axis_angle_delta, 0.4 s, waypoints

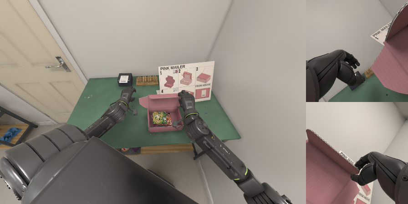R 518 82 229, 67 42 -62, 52 32 79, 18, tips 14 28 103, 18 58 106, 5 59 106, -11 48 101, -23 51 92. L 452 349 185, 65 14 -74, -69 -30 -66, 31, tips 13 -18 104, 18 -61 105, 3 -62 105, -10 -62 102, -23 -64 92. Base. Head 28 50. Camera 120 38 647, 56 30 -77, 47 -88 0

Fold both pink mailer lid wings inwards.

right position: 2.4 -5.2 1.2; rotation: -0.25 0.74 0.62 7.2; gripper: 3.2; thumb: -0.2 -1.1 0.1; index: -0.1 0.4 0.0; middle: -0.2 0.3 0.0; ring: 0.0 1.4 0.2; little: 0.0 1.3 0.0
left position: 0.0 -0.1 0.0; gripper: 3.2; thumb: 0.0 0.0 0.0; index: 0.0 -0.1 0.0; middle: 0.0 0.0 0.0; ring: 0.0 0.0 0.0; little: 0.0 0.0 0.0
base: 0.0 0.0 0.0
